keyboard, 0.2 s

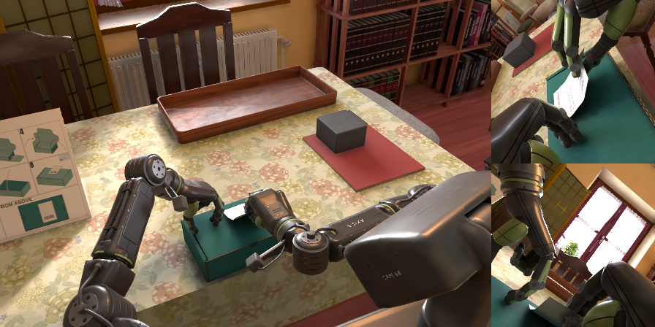R -18 673 743, -33 70 63, -32 -71 62, 0, tips 15 43 124, 20 53 126, 4 54 125, -12 49 122, -28 50 109. L -127 708 750, 1 100 1, -81 1 -58, 36, tips 15 -19 125, 24 -69 125, 7 -72 125, -10 -40 66, -21 -39 59. Base. Camera 1544, -3 58 81, 100 5 0

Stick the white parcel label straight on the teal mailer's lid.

R> d3 f9 s5 L> w1 x15 thumb 0 -2 0 index 0 0 1 middle 0 1 0
